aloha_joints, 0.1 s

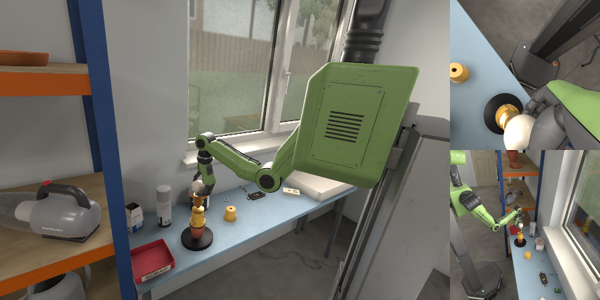R joints 21 -2 89 -111 -169, 527 -169 297, 59 -8 -80, -79 16 -60, 52, tips 15 12 124, 21 79 125, 4 79 125, -12 73 121. Torso joints 937. Base. Camera 55 555 812, 42 -83 -36, -88 -47 7
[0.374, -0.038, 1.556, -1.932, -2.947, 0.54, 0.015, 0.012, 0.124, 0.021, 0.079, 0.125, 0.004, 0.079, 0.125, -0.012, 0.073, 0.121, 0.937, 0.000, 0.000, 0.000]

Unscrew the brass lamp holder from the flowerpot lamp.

[0.379, -0.045, 1.549, -1.927, -2.838, 0.56, 0.015, 0.010, 0.124, 0.021, 0.081, 0.125, 0.004, 0.080, 0.125, -0.012, 0.075, 0.121, 0.937, 0.000, 0.000, 0.000]
